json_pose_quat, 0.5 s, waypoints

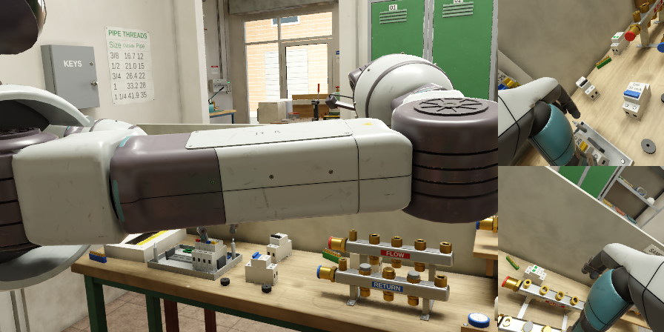R 811 -331 1182, 0 -1 -100, 100 0 0, 119, tips 21 -14 152, 30 130 154, 6 130 155. L 722 135 998, 0 0 -100, -96 28 0, 47, tips 21 -11 154, 21 -104 155, 8 -54 93. Base. Camera -168 -745 1421, 75 64 -19, 64 -77 -5
{"right": {"position": [0.811, -0.331, 1.182], "rotation": [0.004, 0.707, 0.708, -0.003], "gripper": 0.119, "thumb": [0.021, -0.014, 0.152], "index": [0.030, 0.130, 0.154], "middle": [0.006, 0.130, 0.155]}, "left": {"position": [0.722, 0.135, 0.998], "rotation": [0.002, -0.598, 0.801, -0.001], "gripper": 0.047, "thumb": [0.021, -0.011, 0.154], "index": [0.021, -0.104, 0.155], "middle": [0.008, -0.054, 0.093]}, "base": [0.000, 0.000, 0.000]}

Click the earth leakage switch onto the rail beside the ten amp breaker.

{"left": {"position": [0.725, 0.051, 0.992], "rotation": [-0.002, -0.347, 0.938, -0.005], "gripper": 0.048, "index": [0.022, -0.104, 0.155]}}
